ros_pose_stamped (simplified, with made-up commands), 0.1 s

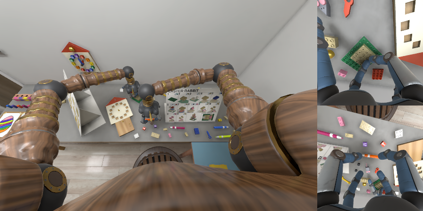R 415 -9 157, 0 0 -100, 69 72 0, 72, tips 0 -46 179, 46 0 179, 0 46 178, -46 0 179. L 696 99 42, 0 0 -100, -73 68 1, 2, tips 0 9 174, 146 0 157, 0 -13 178, -146 0 157. Base. Camera 96 -12 855, 49 -9 -87, -18 -98 0
right_pose: {position: {x: 0.4148, y: -0.0087, z: 0.1566}, orientation: {x: 0.373, y: 0.928, z: 0.000, w: 0.000}}
right_gripper: {position: 0.0716}
right_thumb: {thumb_x: 0.0000, thumb_y: -0.0457, thumb_z: 0.1788}
right_index: {index_x: 0.0459, index_y: -0.0001, index_z: 0.1785}
right_middle: {middle_x: 0.0002, middle_y: 0.0456, middle_z: 0.1784}
right_ring: {ring_x: -0.0462, ring_y: -0.0001, ring_z: 0.1786}
left_pose: {position: {x: 0.6961, y: 0.0991, z: 0.0425}, orientation: {x: 0.400, y: -0.916, z: -0.003, w: 0.001}}
left_gripper: {position: 0.0022}
left_thumb: {thumb_x: 0.0000, thumb_y: 0.0087, thumb_z: 0.1735}
left_index: {index_x: 0.1463, index_y: 0.0000, index_z: 0.1571}
left_middle: {middle_x: -0.0004, middle_y: -0.0131, middle_z: 0.1776}
left_ring: {ring_x: -0.1460, ring_y: 0.0001, ring_z: 0.1574}
base: {forward: 0.0000, left: 0.0000, turn_left: 0.000}

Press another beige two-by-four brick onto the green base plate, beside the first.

right_pose: {position: {x: 0.4165, y: -0.0087, z: 0.1566}, orientation: {x: 0.373, y: 0.928, z: -0.001, w: 0.000}}
right_gripper: {position: 0.0718}
right_thumb: {thumb_x: 0.0000, thumb_y: -0.0456, thumb_z: 0.1786}
right_index: {index_x: 0.0462, index_y: -0.0001, index_z: 0.1786}
right_middle: {middle_x: -0.0005, middle_y: 0.0457, middle_z: 0.1782}
right_ring: {ring_x: -0.0461, ring_y: -0.0001, ring_z: 0.1785}
left_pose: {position: {x: 0.6959, y: 0.0986, z: 0.0243}, orientation: {x: 0.400, y: -0.916, z: -0.001, w: 0.001}}
left_gripper: {position: 0.0329}
left_thumb: {thumb_x: 0.0000, thumb_y: 0.0311, thumb_z: 0.1858}
left_index: {index_x: 0.1464, index_y: 0.0000, index_z: 0.1570}
left_middle: {middle_x: 0.0006, middle_y: -0.0223, middle_z: 0.1817}
left_ring: {ring_x: -0.1462, ring_y: 0.0001, ring_z: 0.1573}
base: {forward: 0.0002, left: -0.0001, turn_left: 0.000}
